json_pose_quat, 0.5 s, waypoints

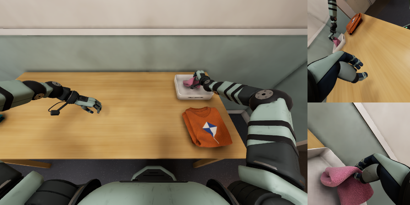R 755 -312 116, 58 0 -82, 82 1 58, 5, tips 8 32 103, 18 49 105, 3 51 106, -11 45 103. L 442 330 132, 0 1 -100, -18 98 1, 20, tips 12 -23 104, 18 -56 105, 4 -55 105, -11 -56 102. Base. Head 0 52. Camera 130 1 617, 61 0 -79, 0 -100 0
{"right": {"position": [0.755, -0.312, 0.116], "rotation": [0.214, 0.671, 0.676, 0.216], "gripper": 0.005, "thumb": [0.008, 0.032, 0.103], "index": [0.018, 0.049, 0.105], "middle": [0.003, 0.051, 0.106], "ring": [-0.011, 0.045, 0.103]}, "left": {"position": [0.442, 0.330, 0.132], "rotation": [0.001, -0.089, 0.996, 0.003], "gripper": 0.020, "thumb": [0.012, -0.023, 0.104], "index": [0.018, -0.056, 0.105], "middle": [0.004, -0.055, 0.105], "ring": [-0.011, -0.056, 0.102]}, "base": [0.000, 0.000, 0.000], "head": [0.000, 0.908]}

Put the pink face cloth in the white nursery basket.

{"right": {"position": [0.744, -0.311, 0.104], "rotation": [0.198, 0.678, 0.679, 0.201], "gripper": 0.000, "thumb": [0.014, 0.051, 0.095], "index": [0.017, 0.037, 0.101], "middle": [0.004, 0.044, 0.102], "ring": [-0.011, 0.043, 0.102]}, "left": {"gripper": 0.019}}
